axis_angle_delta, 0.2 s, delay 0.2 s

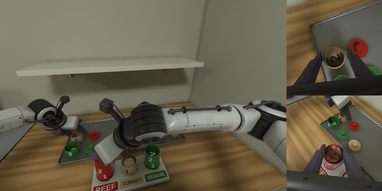R 481 40 134, 52 46 -72, 66 -75 0, 48. L 705 180 39, 52 -12 -85, -23 -97 0, 68. Base. Camera 160 -23 466, 88 -22 -41, -24 -97 0

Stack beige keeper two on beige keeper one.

right position: 0.0 0.0 -0.2; gripper: 6.3
left position: 0.0 0.1 -0.2; gripper: 5.6
